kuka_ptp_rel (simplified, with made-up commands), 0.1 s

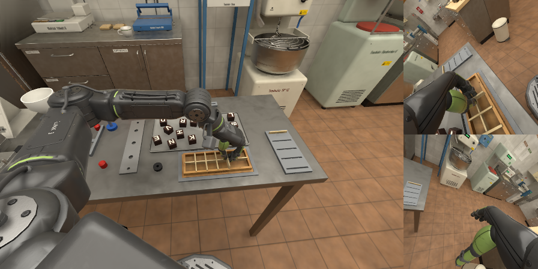R joints 144 77 -97 101 95 -99 24, 391 -412 349, 0 0 -100, 100 0 0, 96, tips 15 -12 123, 21 106 124, 4 106 125, -13 107 122, -28 104 102. L joints 78 51 -82 118 78 -58 9, 421 103 37, -4 4 -100, -52 85 5, 0, tips 14 -39 124, 24 -54 125, 6 -54 126, -10 -43 56, -22 -42 51. Torso joints 395. Base. Head 27 47. Camera 93 35 484, 61 31 -73, 45 -89 0

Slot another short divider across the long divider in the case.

R: PTP_REL {A1 0.02, A2 -0.01, A3 0.02, A4 0.05, A5 0.01, A6 -0.03, A7 0.05}
L: PTP_REL {A1 0.00, A2 0.05, A3 0.00, A4 0.04, A5 0.01, A6 0.02, A7 -0.01}
